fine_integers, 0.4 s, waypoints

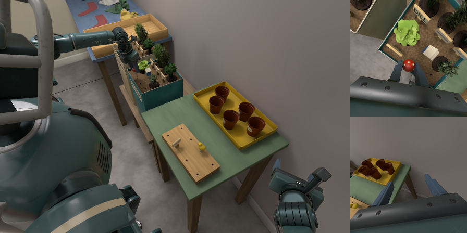R 556 -342 204, 81 30 -50, 34 -94 -2, 82. L 492 510 142, 18 5 -98, 26 -97 0, 30. Base. Camera 136 -352 770, 37 54 -75, 79 -61 -5
55649,-34163,20381,-25310,-4255,-14607,8165,49203,50965,14188,-30754,-4080,-2878,3009,0,0,0

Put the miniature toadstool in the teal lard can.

55676,-34160,20378,-25309,-4255,-14607,8165,49200,50964,13249,-30732,-4180,-2869,2229,5,9,2
